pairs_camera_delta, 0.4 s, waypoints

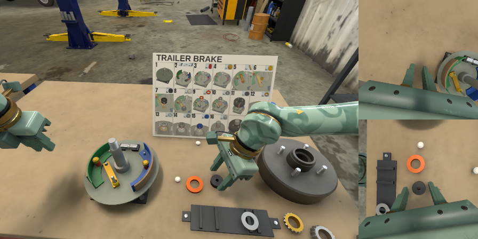R 112 164 480, -33 75 58, -19 -65 74, 51. L -353 69 435, -1 58 82, 100 -1 2, 20. Base. Head -12 42. Camera 1298, 0 -74 -67

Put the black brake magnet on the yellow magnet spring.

R: position x=-1 y=+13 z=+10 rotation rx=+0.5 ry=+0.0 rz=+0.0 | L: position x=+0 y=+0 z=+0 | base forward=+0 left=+0 turn_left=+0.0 | head pan=+0.1 tilt=+0.0
